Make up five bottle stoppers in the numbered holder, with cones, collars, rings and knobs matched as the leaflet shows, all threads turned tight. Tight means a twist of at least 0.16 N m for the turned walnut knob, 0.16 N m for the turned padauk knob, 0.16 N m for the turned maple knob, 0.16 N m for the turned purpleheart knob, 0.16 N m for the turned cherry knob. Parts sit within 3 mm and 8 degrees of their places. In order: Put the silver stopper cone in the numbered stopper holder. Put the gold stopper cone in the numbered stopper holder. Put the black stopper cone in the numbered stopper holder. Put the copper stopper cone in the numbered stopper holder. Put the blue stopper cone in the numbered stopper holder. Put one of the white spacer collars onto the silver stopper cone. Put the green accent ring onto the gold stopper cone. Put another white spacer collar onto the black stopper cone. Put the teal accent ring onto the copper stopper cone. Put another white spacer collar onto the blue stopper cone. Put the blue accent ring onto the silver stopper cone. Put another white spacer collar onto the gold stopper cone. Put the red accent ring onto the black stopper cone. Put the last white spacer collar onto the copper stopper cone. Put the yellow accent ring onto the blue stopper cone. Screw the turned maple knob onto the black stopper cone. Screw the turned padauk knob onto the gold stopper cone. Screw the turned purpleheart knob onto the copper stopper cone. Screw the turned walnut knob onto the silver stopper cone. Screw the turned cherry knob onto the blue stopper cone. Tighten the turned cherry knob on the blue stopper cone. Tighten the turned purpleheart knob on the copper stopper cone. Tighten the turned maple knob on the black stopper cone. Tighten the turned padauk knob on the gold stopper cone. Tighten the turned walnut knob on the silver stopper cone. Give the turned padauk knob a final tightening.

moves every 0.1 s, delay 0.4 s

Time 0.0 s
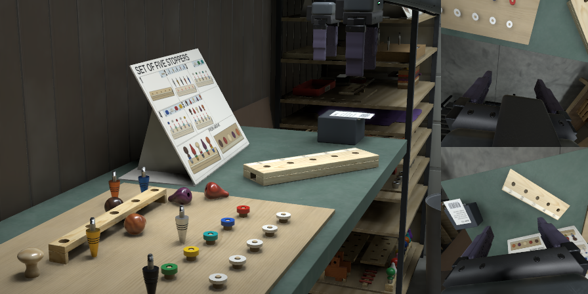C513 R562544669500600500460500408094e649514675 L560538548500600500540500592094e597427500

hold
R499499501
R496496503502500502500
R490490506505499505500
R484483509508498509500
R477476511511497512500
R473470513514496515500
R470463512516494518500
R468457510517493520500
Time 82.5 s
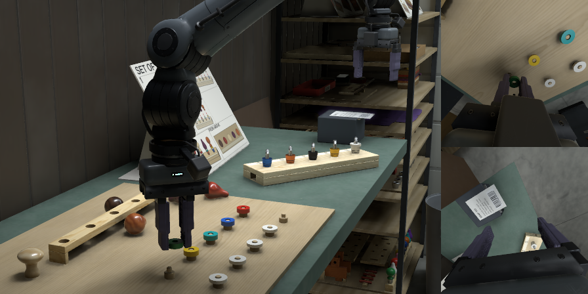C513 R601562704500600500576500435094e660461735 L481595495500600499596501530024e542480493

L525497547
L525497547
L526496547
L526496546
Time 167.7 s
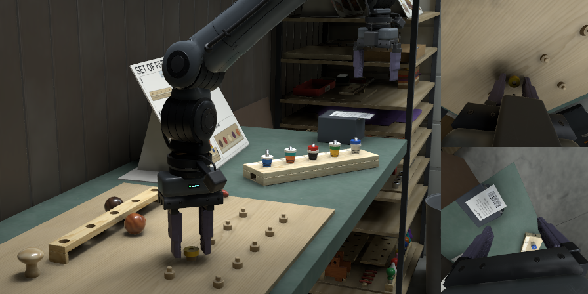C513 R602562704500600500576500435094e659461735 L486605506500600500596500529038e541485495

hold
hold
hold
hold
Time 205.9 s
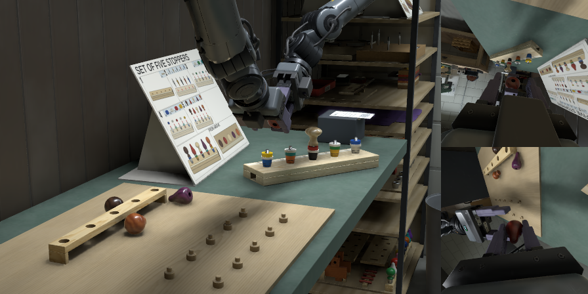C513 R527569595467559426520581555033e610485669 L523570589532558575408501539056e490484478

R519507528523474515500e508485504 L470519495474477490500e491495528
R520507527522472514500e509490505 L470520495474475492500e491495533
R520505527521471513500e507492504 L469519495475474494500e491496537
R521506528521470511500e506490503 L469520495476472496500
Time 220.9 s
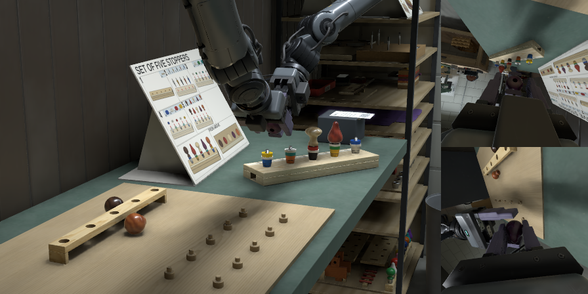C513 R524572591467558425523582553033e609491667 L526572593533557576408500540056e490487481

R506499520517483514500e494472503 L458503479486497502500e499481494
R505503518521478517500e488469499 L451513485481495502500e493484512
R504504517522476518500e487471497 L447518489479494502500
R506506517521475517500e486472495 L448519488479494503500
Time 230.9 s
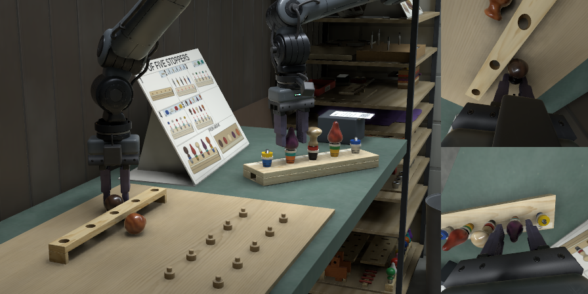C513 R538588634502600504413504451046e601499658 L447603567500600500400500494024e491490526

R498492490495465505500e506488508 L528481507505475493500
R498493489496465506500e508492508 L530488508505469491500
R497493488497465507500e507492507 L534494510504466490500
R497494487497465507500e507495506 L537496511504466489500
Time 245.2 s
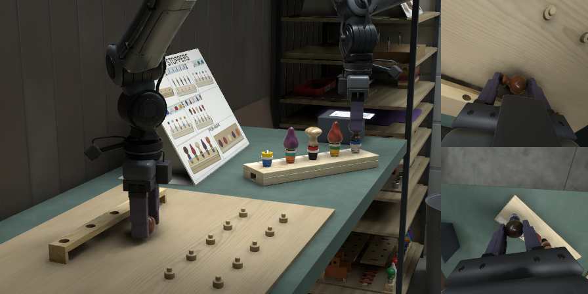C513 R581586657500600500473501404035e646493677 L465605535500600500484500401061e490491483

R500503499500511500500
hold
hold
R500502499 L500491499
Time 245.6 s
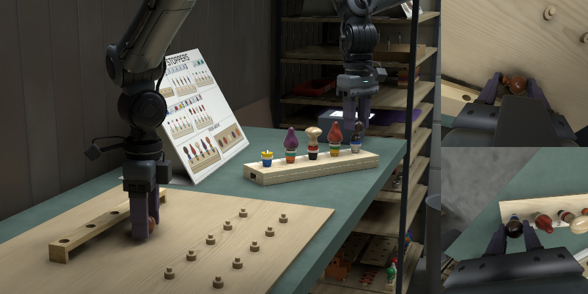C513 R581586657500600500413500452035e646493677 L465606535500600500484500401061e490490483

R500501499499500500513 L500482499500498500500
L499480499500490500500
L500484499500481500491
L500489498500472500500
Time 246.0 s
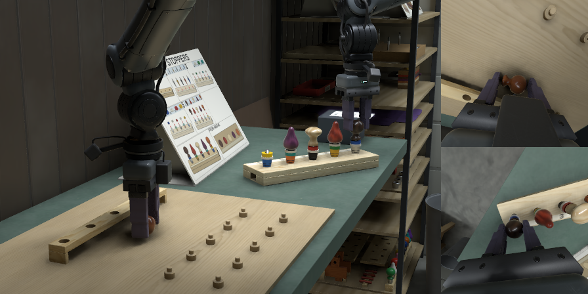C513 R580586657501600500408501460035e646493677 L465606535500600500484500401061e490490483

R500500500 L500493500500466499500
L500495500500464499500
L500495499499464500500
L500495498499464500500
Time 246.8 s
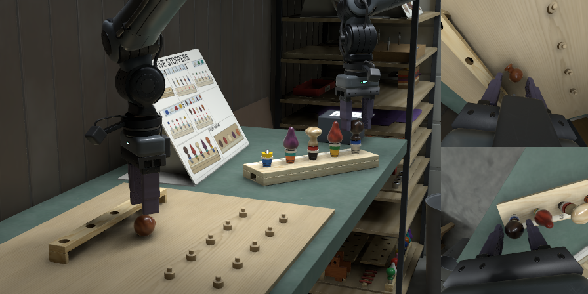C513 R580587657501600499408500460048e646493677 L465595534500600500551500414052e491488477

L500499499500471500500
L500504499500481500500
L500508499500491500500
L500506500500496500500
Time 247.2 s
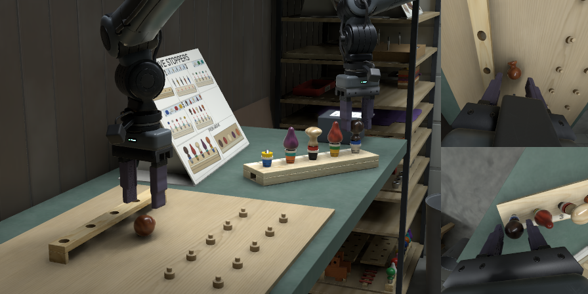C513 R580587657501600499408500460048e646493677 L464593534500600500589500454052e492488476

hold
hold
hold
L500506500
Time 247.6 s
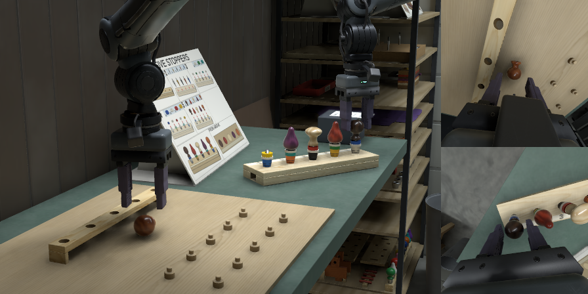C513 R580587657501600499408500460048e646493677 L465594533500600500598500483052e492490476

L500513499500499501500
L500517499
L500518500
L500515500
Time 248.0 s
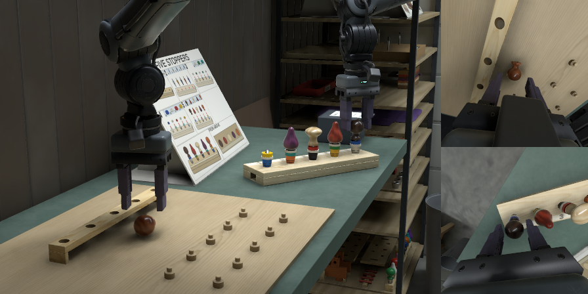C513 R580587657501600499408500460048e646493677 L464595534500600500599500484052e492490476

L501512500
L500507500
L500502500
hold
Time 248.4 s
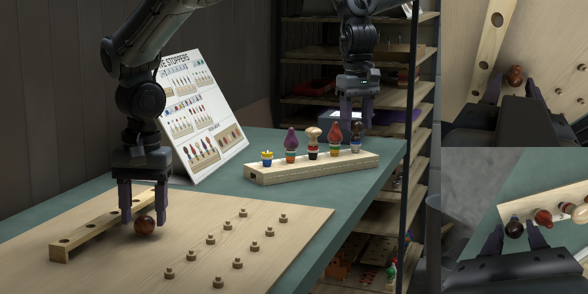C513 R580587657501600500408500460048e646493677 L464602533500600500599500485052e493493478

L500500499500500500460
L500500500500500500460
L500500500500500500460
hold
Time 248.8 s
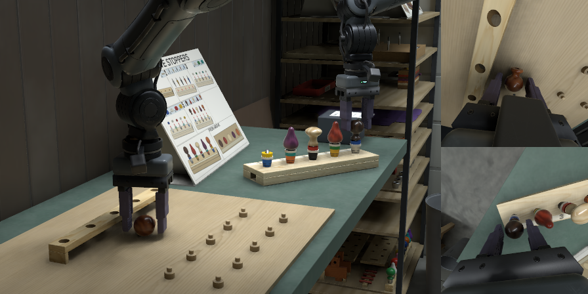C513 R580587657501600499408500460048e646493677 L464605533499600500599501485052e493495479

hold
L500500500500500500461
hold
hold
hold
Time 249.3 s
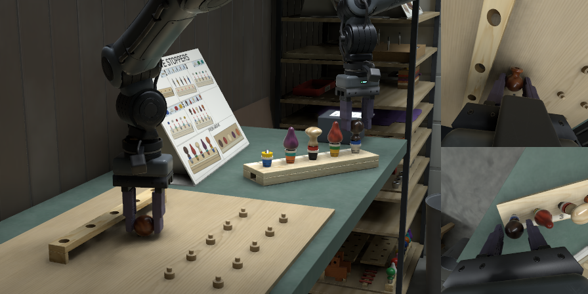C513 R580587657501600499408500460048e646493677 L464605533499600500599501485037e493495479

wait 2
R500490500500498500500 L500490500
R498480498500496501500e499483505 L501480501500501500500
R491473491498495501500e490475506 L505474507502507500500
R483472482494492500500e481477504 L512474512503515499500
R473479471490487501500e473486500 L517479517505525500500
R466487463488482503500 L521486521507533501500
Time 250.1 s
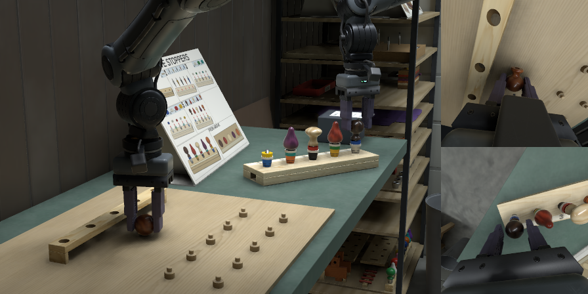C513 R581585657501600499409500459048e646493677 L465603533499600500599500485036e493494478

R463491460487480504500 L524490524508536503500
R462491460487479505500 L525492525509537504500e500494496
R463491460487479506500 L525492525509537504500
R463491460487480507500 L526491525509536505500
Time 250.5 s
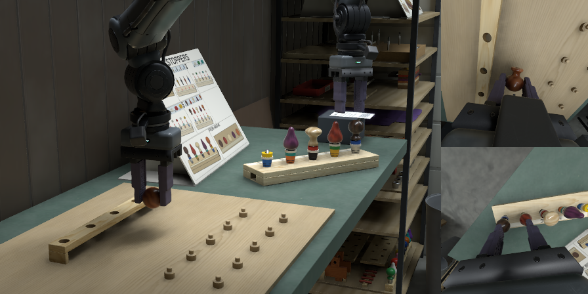C513 R573574650499600491415495447048e639484679 L469592538500600505593502463038e493489474

R463491460487480508500e468503487 L526492525509536507500
R463491460487480509500e468502485 L526492525509536509500
R462491461487482510500e470503484 L525491526509535510500
R463491462487482511500 L525491526509535510500
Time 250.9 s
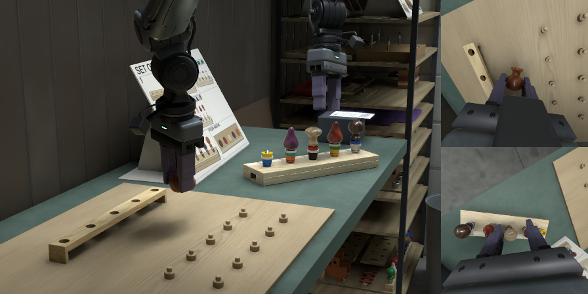C513 R556570632498596471437477426048e624486675 L480588549501598517558514420036e493487472

R467492465489484511500 L525492525509535511500
R471492469490487510500 L526491525509534513500
R479494477492490508500 L526492525509534514500
R486496486495494506500 L525491525509534515500e498501507
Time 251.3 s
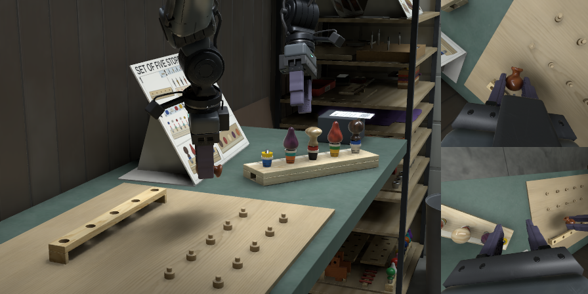C513 R539566614497588452466454418048e610487668 L492585560501595530505530405036e493487472

R493498493498497503500 L525491525509533516500e497501509
L526491525509532517500e497503508
L526491525510532518500e498504510
L525491525510531519500e498504512
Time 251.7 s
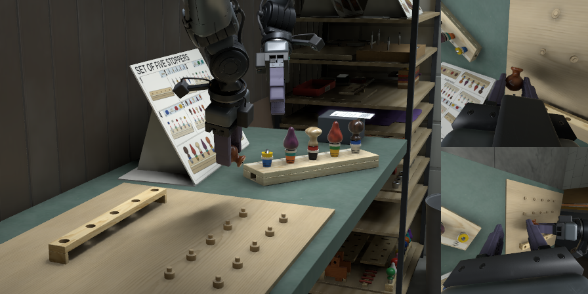C513 R527562600497579439491439422048e599489661 L503581571502591542450537422036e492488474

L523491523509528519500e499507511
L521492520508525517500e499506511
L516494516506519513500e499505509
L511495511504513510500
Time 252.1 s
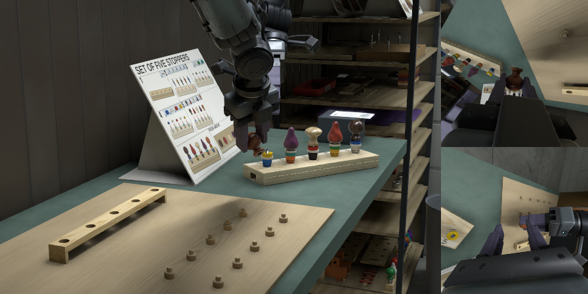C513 R525562599496578437495437422048e598489660 L515577582503585553411527462036e491489478

L506498505502507505500
hold
hold
hold
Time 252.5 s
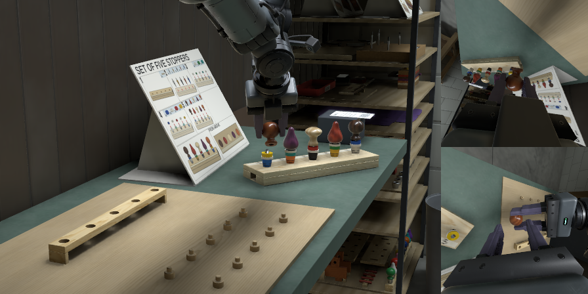C513 R525562599496578437495437422048e598489660 L524574591504579561400504500036e491492483

R500505495505501501500
R501511490510502502500
R502513488509501501500
R501514490506501501500
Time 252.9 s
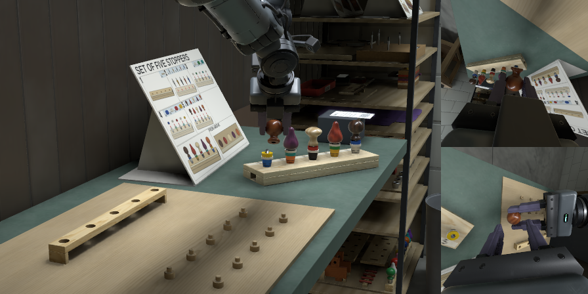C513 R525562599496578437495437422048e598489660 L525573593504578563400500507036e491492484

R499514491504500501500
R499514491
R499513492
R500511493
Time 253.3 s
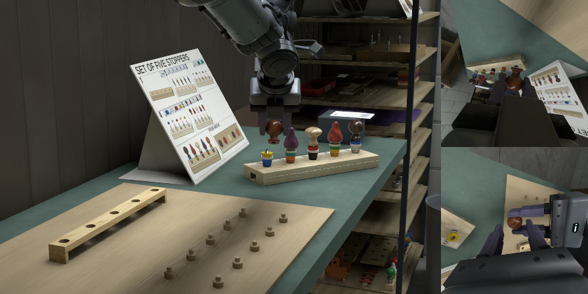C513 R525566595494584447494446416048e597490659 L525573593504578562400500506036e491492484

R500506496
hold
hold
R500500500500500500460
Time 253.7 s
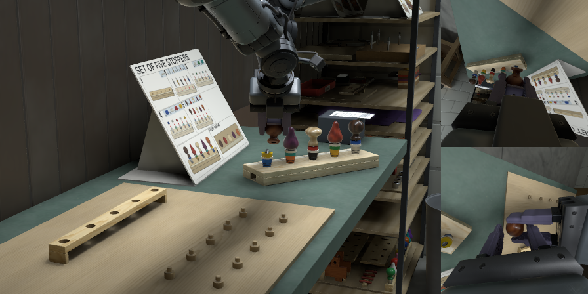C513 R525573591494586449495448415048e595493656 L525573593504578562400500506036e491492484

R500500500500500500460
R500500500500500500460
hold
R500500500500500500463
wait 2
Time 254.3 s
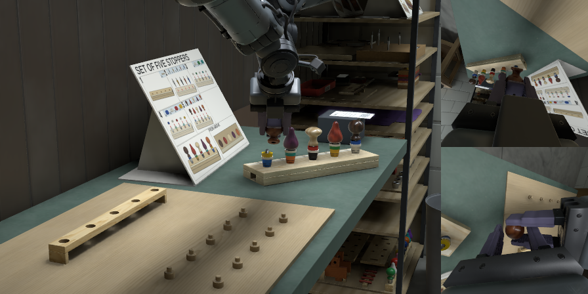C513 R525574590494586449495448415048e595494655 L525573593504578562400500506036e491492484

hold
hold
hold
L500499500500500500522
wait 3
L500500500
hold
R500500500
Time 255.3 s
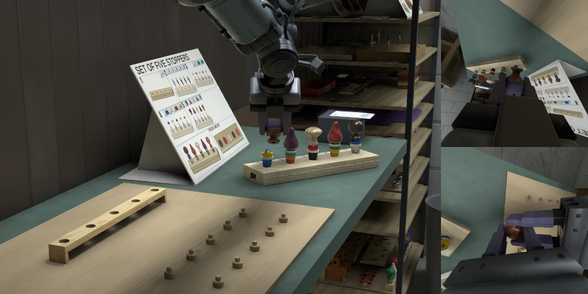C513 R525573590493585448495448415035e595494655 L525573593504578562400500506036e490492484

hold
hold
hold
R500492506 L500493494
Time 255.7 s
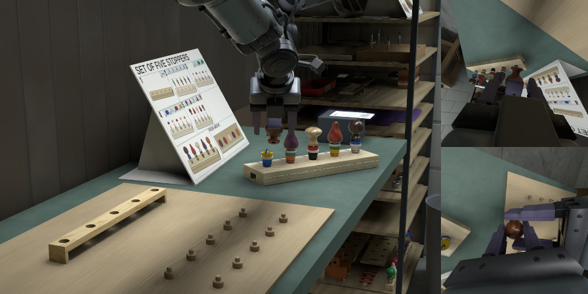C513 R525573590493586449495448415035e595494655 L525573593504578562400500506058e490492484

R501485511500499501500e504487509 L499485488
R501485514502491505500 L498478483
R500491514503482510500 L499478479497500500500
R500495510504474514500 L499486479488500500500
R500499508506470516500 L498494483480501501500
R500500508506468517500 L495497484476501502500
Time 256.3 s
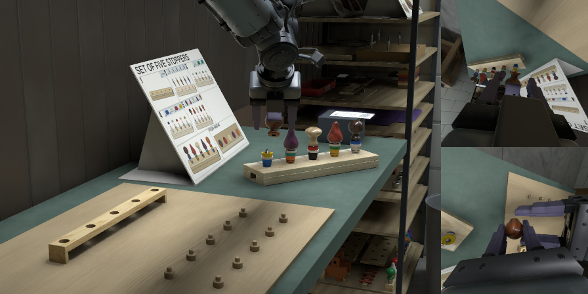C513 R525569594493586449498449414035e596491657 L525568589504578563400500506058e491490481

R500500507506467517500 L494498482475500502500
R500501507506466517500e495482499 L495497482475499502500e491481552
R500502508506466516500e495482499 L496496482475499501500e495476551
R499502508505467516500e495484498 L496496485479500501500e497475545
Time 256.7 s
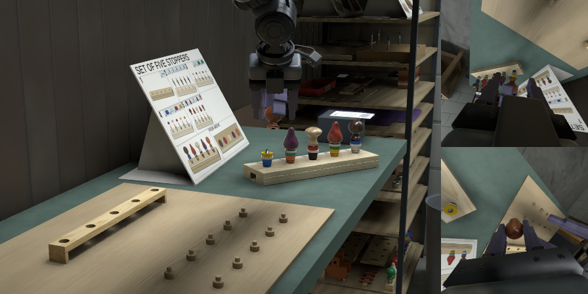C513 R525568598494588453543460419035e595484659 L524563580503589545400500507058e489483482

R499502507505466515500 L497497489484500501500e500478534
R500502508506465515500 L498499494491500501500e501486521
R500502508506465514500
R500502507505466513500 L500500499
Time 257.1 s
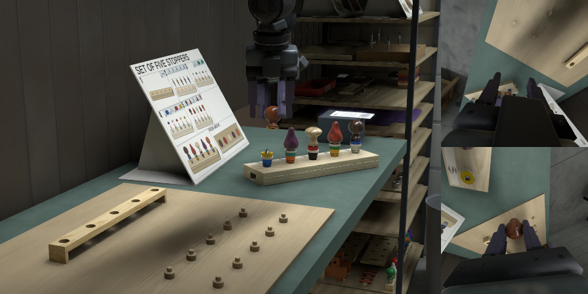C513 R525568601495591458585482451035e593477658 L522561573501599512400501506058e485475502

R499503507505466513500
R500503508506465513500
R500502508506464512500
R500502508505464512500
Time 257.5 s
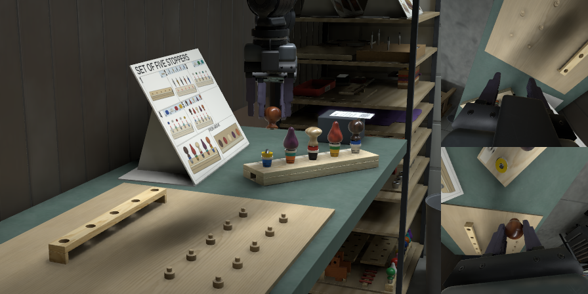C513 R525569605496593463600505502035e590470657 L521561570500600501400500506058e485469511

R500502508505464511500e494485492
R500502508505464510500e494487492
R499502508505464510500e495493493
R499503508505464510500e497499496
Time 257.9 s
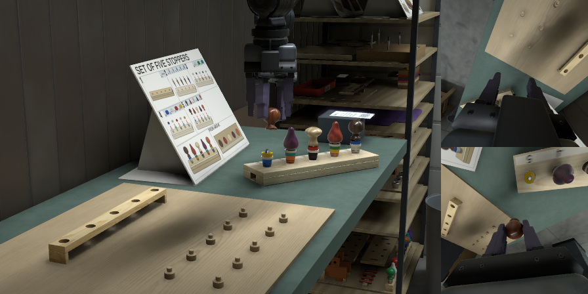C513 R525570608496595469581521554035e588464654 L521561570500600500400500507058e485469511

R500503508505464509500e499500499
R500502507504464508500e498502497
R500502508505463508500e499501499
R499502508505463507500e498502498
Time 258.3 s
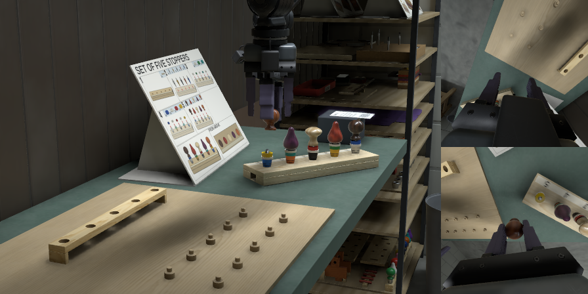C513 R525571612497597475536525590035e585460651 L521561570500600501400500507058e485469511

R500502507504463506500e498502498
R500502507504463506500e499502499
R499503508505463506500e498501498
R500503508505463505500e498500498
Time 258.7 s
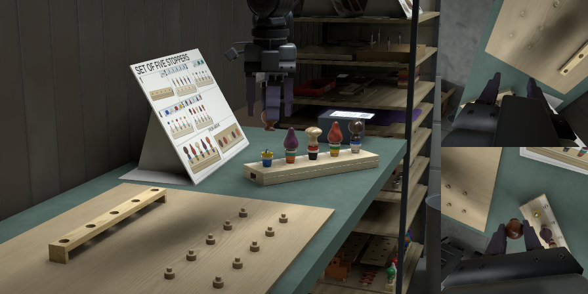C513 R525573615497598480479519596035e585460650 L521561570500600501400500507058e485469511

R499502508504462505500e499500499
R500502508504462504500e499502499
R500502508504463503500e498501498
R499502507504463503500e498502498
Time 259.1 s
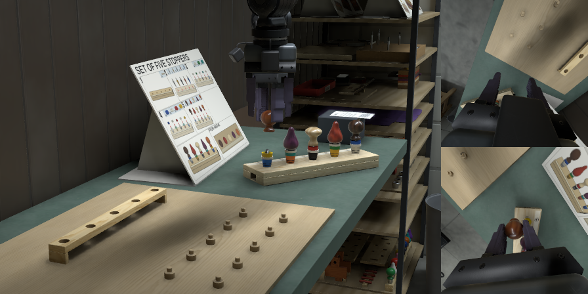C513 R525574619498599486429509570035e584461649 L521561570500600501400500507058e485469511

R500502507504462502500e497498497
R500503508504462502500e494494491
R499503508504463502500e494489490
R500502506504465501500e494491490
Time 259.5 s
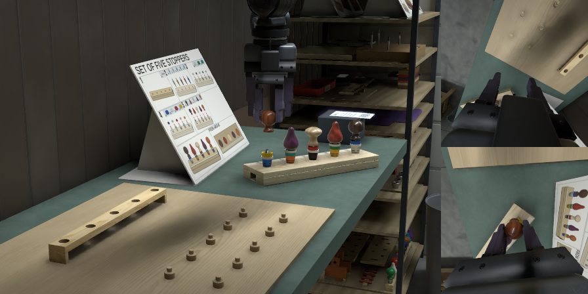C513 R524575622499600491402501520035e583461648 L521561570500600501400500507058e485469511

R500502505503469500500e494493490
R500507504502480500500
R499510503501491500500
R500507502501497500500
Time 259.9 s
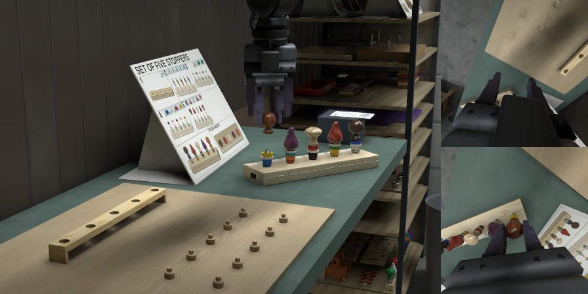C513 R524576626499600497407498463035e581459645 L521561570500600500400500507058e485469511

R500502500500499500500
hold
hold
R500507500
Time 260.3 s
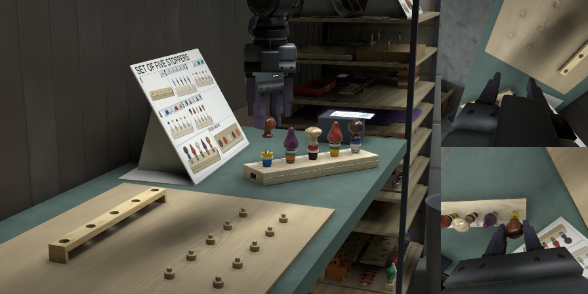C513 R524579627500600500420500440035e579458642 L521561570500600500400500507058e485469511

R500514501
R500515500
R500512500
R500511500
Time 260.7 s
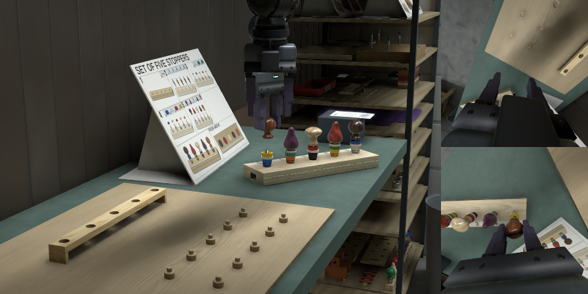C513 R524579627500600500420500440035e579459642 L521561570500600501400500507058e485469511

R500509500
R500505500
hold
hold
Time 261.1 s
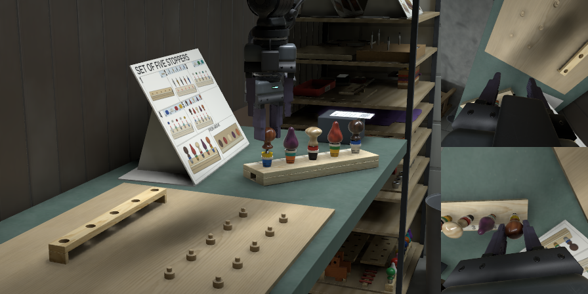C513 R524586627500600500420500440035e578463641 L521561570500600500400500507058e485469511

R500503500500523500500
R500503500500545500500
R500503500501552501500
R500503500501554501500
R500503500500554501500
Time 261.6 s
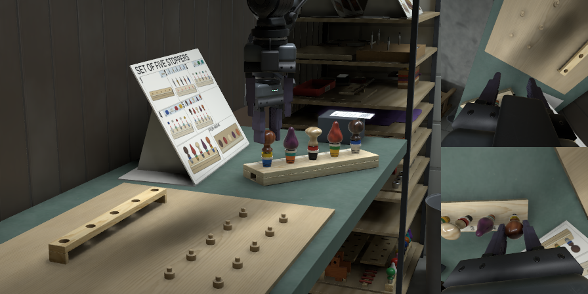C513 R524587627500600500420500440035e577465641 L521561570500600501400500507058e485469511

R500503500499554501500
R500503500500554501500
R500503500500554500500
R500503501500553500500
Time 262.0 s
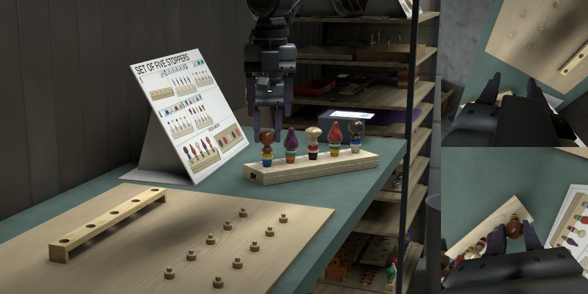C513 R524587627500600501400500510035e580471645 L521561570500600501400500507058e485469511

R500503501500554500500
R500503501500554501500
R500503501500554501500
R500503501500553500500
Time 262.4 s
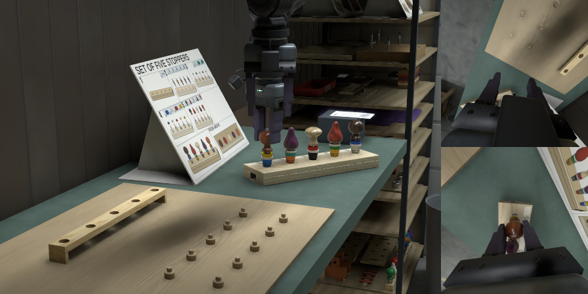C513 R524587627500600500439500579035e583478648 L521561570500600501400500507058e485469511

R500503501500554500500
R500503501500554500500
R500503501500554500500
R500503500500554500500
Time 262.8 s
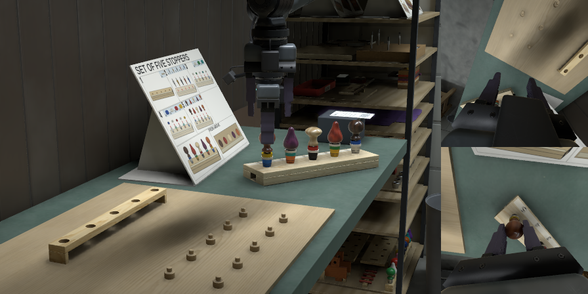C513 R524587627500600500516500599035e586485650 L521561570500600501400500507058e485469511

R500503500500554500500e501505499
R500503500500553500500e500500500
R500503500500553500500e500501500
R500503500500554500500e500501500
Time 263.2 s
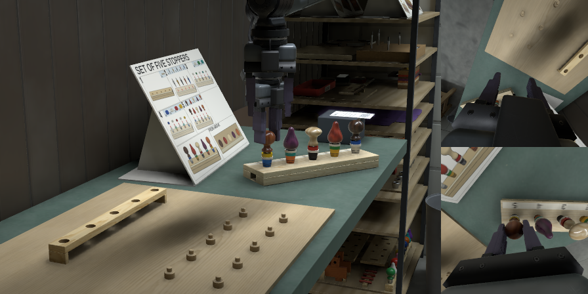C513 R524587627500600500582500557035e589492650 L521561570500600501400500507058e485469511

R500503500500554500500e501502500
R500503500501554500500e502501500
R500503500501554501500e500501500
R500503500500553501500e501501501
